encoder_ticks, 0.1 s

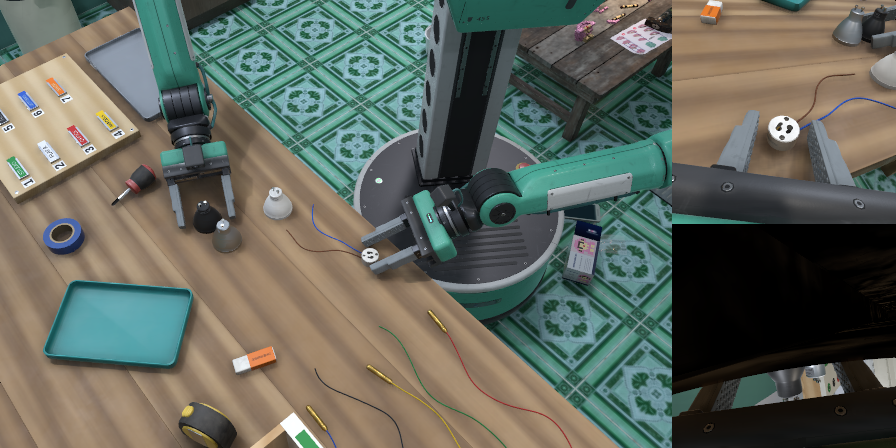R joints 40 107 -98 114 -96 -32 -5, 396 -588 15, 90 13 -41, -15 99 0, 74. L joints 63 1 -94 85 -130 18 15, 502 -314 19, 14 -90 -41, -99 -15 0, 44. Torso joints 560. Camera 1071 -414 887, -59 4 -81, 9 100 -2
2507,3266,934,3343,961,1679,1992,74,2769,2065,975,3013,567,2249,2218,44,560

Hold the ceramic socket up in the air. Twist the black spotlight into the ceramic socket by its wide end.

2507,3265,934,3344,962,1679,1991,74,2765,2064,975,3011,564,2248,2217,44,560
